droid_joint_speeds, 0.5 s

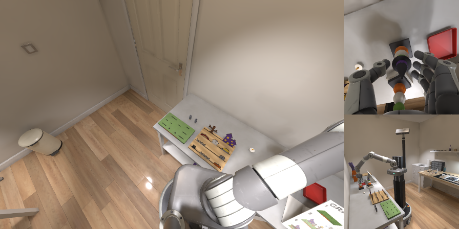R joints 52 60 -13 73 0 57 52, 397 -580 144, 0 0 -100, -72 -70 1, 60, tips 0 -43 176, 30 40 178, 0 41 178, -30 40 178. Torso joints 902. Base. Camera 11 174 961, 56 14 -81, 25 -97 0

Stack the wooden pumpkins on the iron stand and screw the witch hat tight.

[0.28, -0.02, 0.47, -0.01, -0.53, -0.02, -1.86, 0.61, 0.000, 0.000, 0.000, 0.000, 0.000, 0.000, 0.000, 0.000, 0.000, 0.000, 0.000, 0.000, 0.000, 0.000, 0.000, 0.000]
